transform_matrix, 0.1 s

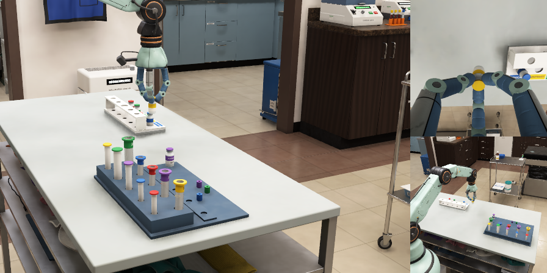R 640 -92 139, 1 -1 -100, 54 84 0, 12, tips 0 -14 146, 13 7 146, -12 7 146. Base. Camera 0 -1566 540, 46 83 -31, 88 -48 2
matrix: -0.844 0.537 0.008 0.640 0.537 0.844 -0.005 -0.092 -0.010 0.000 -1.000 0.139; gripper: 0.012; thumb: 0.000 -0.014 0.146; index: 0.013 0.007 0.146; middle: -0.012 0.007 0.146
base: 0.000 0.000 0.000

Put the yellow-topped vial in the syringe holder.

matrix: -0.848 0.530 0.004 0.651 0.530 0.848 0.003 -0.041 -0.002 0.004 -1.000 0.139; gripper: 0.000; thumb: 0.000 -0.003 0.140; index: -0.003 -0.001 0.137; middle: 0.003 -0.002 0.137
